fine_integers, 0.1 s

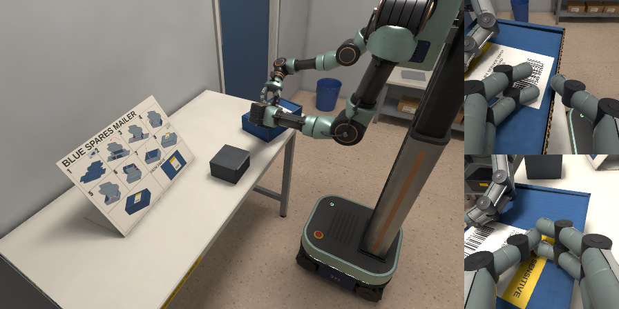R 515 22 96, -12 92 -37, 99 13 0, 0, tips 0 -9 144, 12 3 146, -12 -1 141. L 418 55 94, -5 -89 -46, -100 6 -2, 14, tips 0 18 146, 12 -17 146, -12 -9 143. Base. Camera 21 1043 750, 44 -63 -64, -85 -53 -6
51493,2184,9598,-13679,-15557,-9317,0,0,-870,14427,1151,263,14606,-1152,-106,14109,41797,5537,9434,14909,-16013,9265,1415,0,1815,14553,1151,-1702,14648,-1152,-919,14313,0,0,0

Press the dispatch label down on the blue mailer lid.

51650,1986,9009,-13764,-15600,-9262,0,0,-689,14395,1152,235,14599,-1151,823,14531,43119,5264,8676,15053,-15964,9063,1972,0,1770,14579,1152,-1710,14643,-1152,-1953,14825,-2,-20,-2
